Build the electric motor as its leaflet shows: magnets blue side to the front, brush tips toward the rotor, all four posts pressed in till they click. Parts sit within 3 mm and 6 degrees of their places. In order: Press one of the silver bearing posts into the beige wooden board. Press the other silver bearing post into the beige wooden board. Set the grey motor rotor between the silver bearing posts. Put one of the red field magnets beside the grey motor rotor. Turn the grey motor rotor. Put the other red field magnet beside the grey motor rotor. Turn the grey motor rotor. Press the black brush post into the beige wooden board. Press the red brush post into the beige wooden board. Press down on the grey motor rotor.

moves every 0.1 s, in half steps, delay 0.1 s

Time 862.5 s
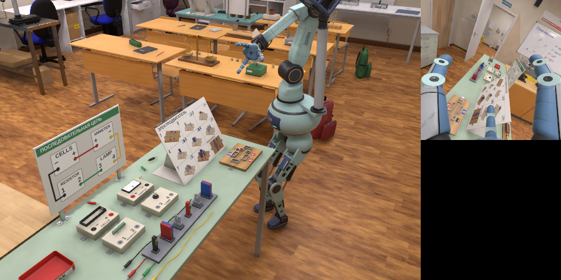C530 R544642698463507407407507537142t500418647i571541647m429541647e640595776

hold
B499501500
B498503499
B496507498
B494511497
B492514497
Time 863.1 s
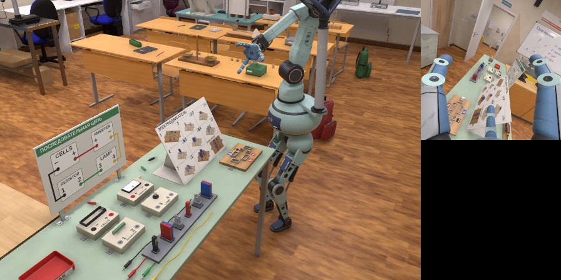C530 R545642697463506407408507537142t500418647i571541647m429541647e641595775

B491517496
B489520495
B487523494
B485526493
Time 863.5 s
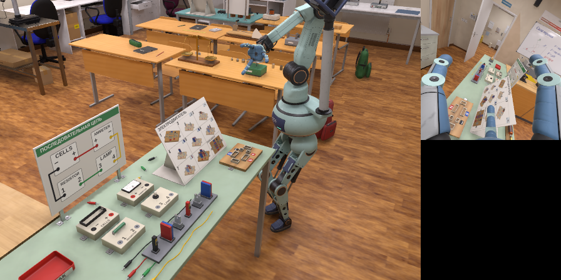C530 R550642693462506408408507539142t500418647i571541647m429541647e648595769

B484529492
B483531492
B481533491
B480535491
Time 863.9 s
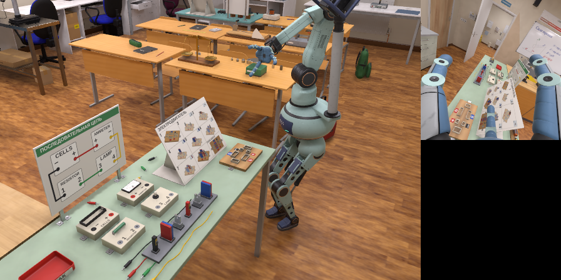C530 R560642686460506409409507541142t500418647i571541647m429541647e659595760

B480536491
B479537491
B479538490
B478539489
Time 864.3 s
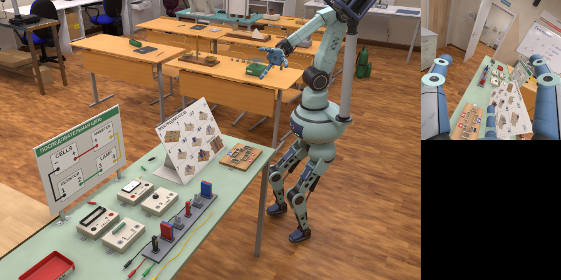C530 R572642676457507410410507543142t500418647i571541647m429541647e673595748

B478539490
B478539490
B478539490
B478539490
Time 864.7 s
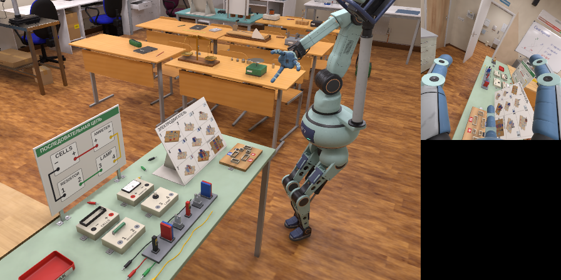C530 R584642666454506411411507546142t500418647i571541647m429541647e687595734

B479537490
B480536490
B481535491
B482533492
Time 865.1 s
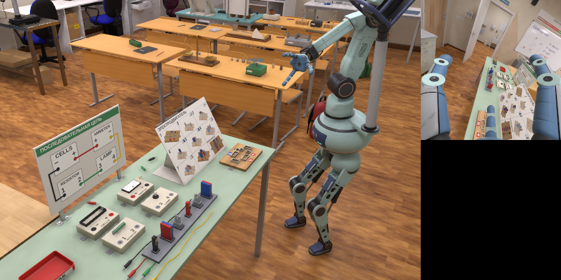C530 R596642655452506413413507549142t500418647i571541647m429541647e701595720

B482531492
B484528493
B486525493
B487523494
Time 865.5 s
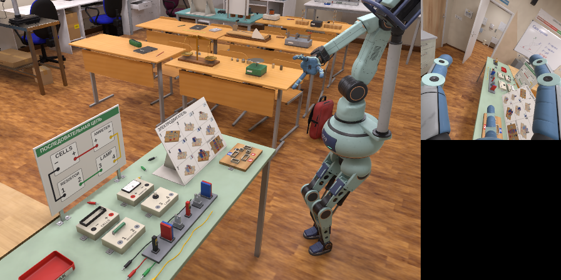C530 R606642646450506414414506551142t500418647i571541647m429541647e712595709

B489520495
B491517496
B492513496
B494510497
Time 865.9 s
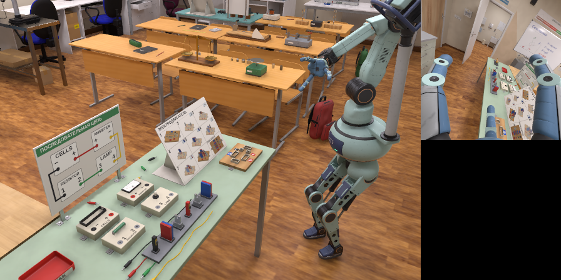C530 R612642640448507415415506552142t500418647i571541647m429541647e719595701

B496507498
hold
B500502500
B503503501
